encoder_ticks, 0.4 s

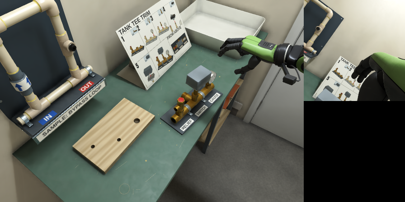R joints 13 7 110 -52 7, 626 -200 299, 56 -4 -83, 83 -6 56, 64, tips 15 7 124, 23 86 125, 6 86 125, -10 40 66. Torso joints 901. Base. Camera 509 402 773, 37 -52 -77, -82 -57 -1
2198,2126,3298,1454,2128,64,15,7,124,23,86,125,6,86,125,-10,40,66,901,0,0,2048

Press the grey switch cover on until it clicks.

2182,2126,3316,1461,2129,64,15,6,124,23,87,125,6,86,125,-10,40,66,901,0,0,2048
